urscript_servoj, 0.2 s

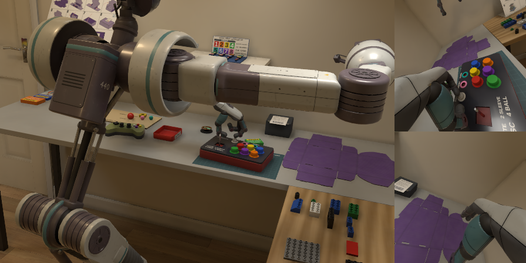R joints 122 84 -90 95 77 -60 23, 714 -635 282, 0 1 -100, 99 -16 0, 119, tips 21 -14 152, 30 130 154, 6 130 155. L joints 98 26 -88 104 57 -54 23, 661 -146 63, 1 1 -100, -51 86 0, 13, tips 24 -34 133, 26 -82 135, 8 -54 93. Torso joints 439. Base. Camera -881 -785 729, 83 43 -36, 48 -88 5
servoj([2.1303, 1.4666, -1.5728, 1.6510, 1.3525, -1.0496, 0.4034]) # right
rq_move(0) # right
set_thumb([0.021, -0.014, 0.152]) # right
set_index([0.030, 0.130, 0.154]) # right
set_middle([0.006, 0.130, 0.155]) # right
servoj([1.7027, 0.4489, -1.5318, 1.8083, 0.9988, -0.9348, 0.4057]) # left
rq_move(227) # left
set_thumb([0.024, -0.034, 0.133]) # left
set_index([0.026, -0.082, 0.135]) # left
set_middle([0.008, -0.054, 0.093]) # left
set_torso([0.439])
set_base([0.000, 0.000, 0.0000])

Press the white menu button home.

servoj([1.6946, 0.4481, -1.5344, 1.8056, 0.9901, -0.9300, 0.4063]) # left
rq_move(228) # left
set_index([0.026, -0.081, 0.134]) # left
set_middle([0.008, -0.054, 0.092]) # left
set_base([0.000, 0.000, 0.0001])
